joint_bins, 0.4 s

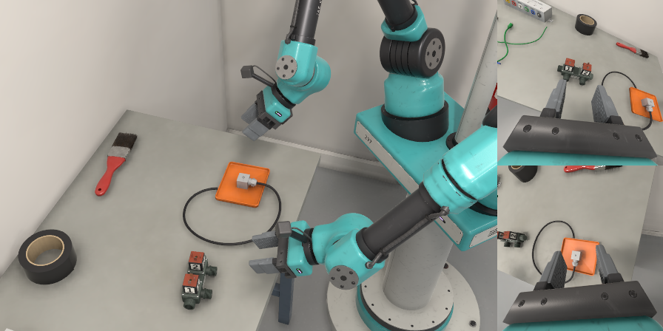R joints -19 24 128 75 -40 131, 513 -168 160, 68 -18 -71, -38 -92 -13, 50. L joints 8 34 110 117 31 25, 655 161 144, 75 -53 -41, -53 -84 10, 44. Camera 953 757 1086, -29 -63 -72, -90 44 -2

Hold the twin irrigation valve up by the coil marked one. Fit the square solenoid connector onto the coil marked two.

124 162 100 191 103 115 136 121 153 100 123 115 119 120
